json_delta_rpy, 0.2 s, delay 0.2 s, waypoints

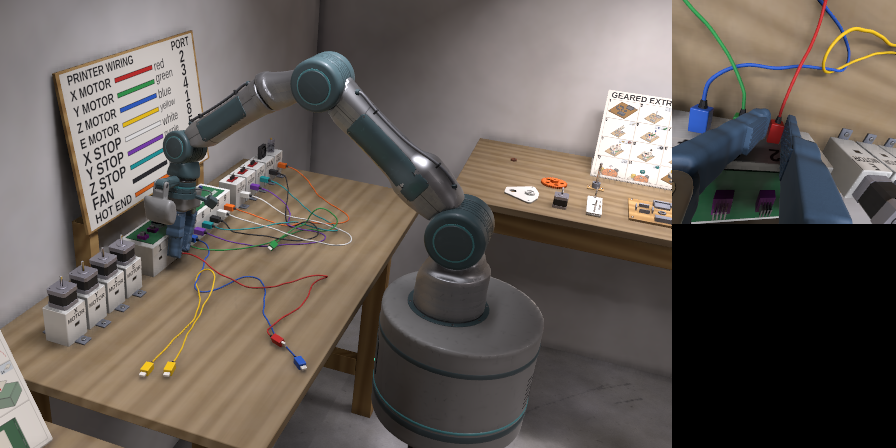R 671 31 884, 1 21 -98, 0 98 21, 18. Base. Camera -115 1342 1701, 26 -86 -43, -94 -33 7

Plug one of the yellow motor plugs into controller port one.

{"arm": {"position": {"x": -15.1, "y": -0.1, "z": 32.9}, "rotation": {"roll": 0.1, "pitch": 0.1, "yaw": 0.1}, "grip": 0.26}, "base": {"forward": -0.2, "left": 0.0, "turn_left": 0.0}}
